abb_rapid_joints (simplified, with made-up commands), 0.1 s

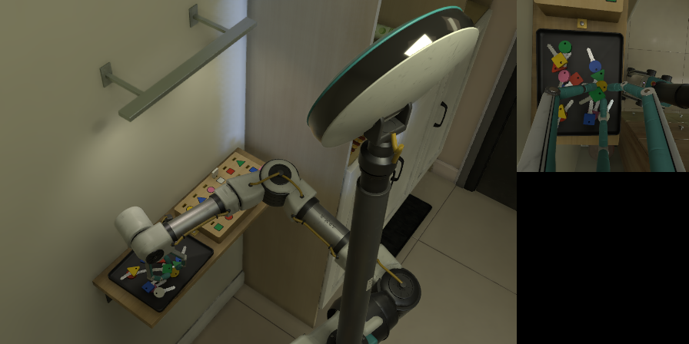R joints 109 -2 -97 86 101 -101 -82, 550 106 51, 4 -31 -95, -98 18 -10, 26, tips 0 -20 200, 14 8 199, -18 12 200. Torso joints 299. Base. Camera -318 538 1514, 51 -43 -74, -62 -78 3
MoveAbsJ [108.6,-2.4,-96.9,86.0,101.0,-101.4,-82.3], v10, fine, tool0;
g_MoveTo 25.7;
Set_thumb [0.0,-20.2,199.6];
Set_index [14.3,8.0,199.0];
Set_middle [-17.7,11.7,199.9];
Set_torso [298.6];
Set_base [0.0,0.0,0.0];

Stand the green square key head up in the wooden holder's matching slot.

MoveAbsJ [108.8,-2.5,-96.8,85.8,101.2,-101.6,-82.4], v20, fine, tool0;
g_MoveTo 11.0;
Set_thumb [0.0,-17.3,199.2];
Set_index [14.4,7.9,199.0];
Set_middle [-14.4,7.8,198.6];
Set_base [0.0,-0.1,0.0];
